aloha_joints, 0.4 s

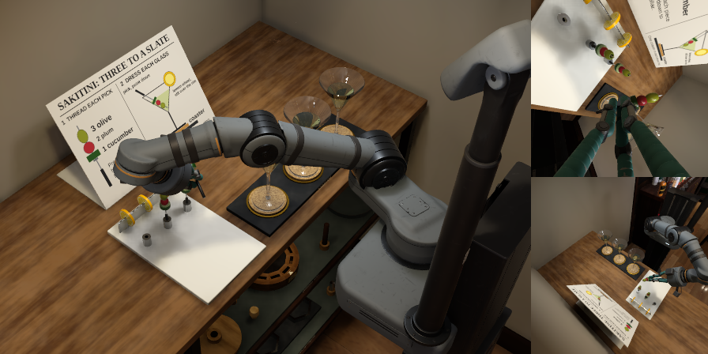R joints 18 -72 57 42 -82 137 96, 543 172 188, 15 -62 -77, 98 -2 21, 9. Torso joints 810. Camera -268 945 1369, 42 -54 -73, -78 -62 1
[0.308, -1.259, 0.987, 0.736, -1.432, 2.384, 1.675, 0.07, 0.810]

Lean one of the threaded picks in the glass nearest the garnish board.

[0.552, -1.094, 0.774, 0.743, -0.990, 2.526, 1.599, 0.07, 0.812]
